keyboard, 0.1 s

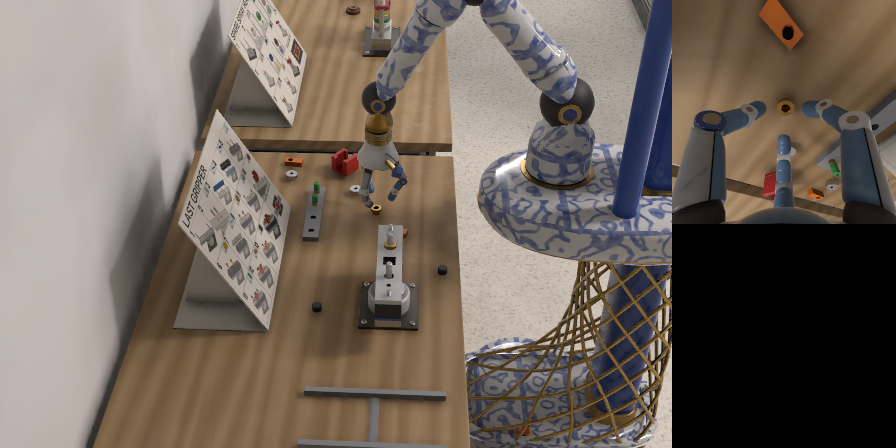R 74 1241 1773, -1 100 0, -100 -1 7, 47, tips 0 -32 147, 27 16 147, -27 16 147. Base. Camera 2142, -1 60 80, 100 2 0

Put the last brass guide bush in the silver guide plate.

> f3 x1 thumb 0 2 0 index -2 -1 0 middle 2 -1 0
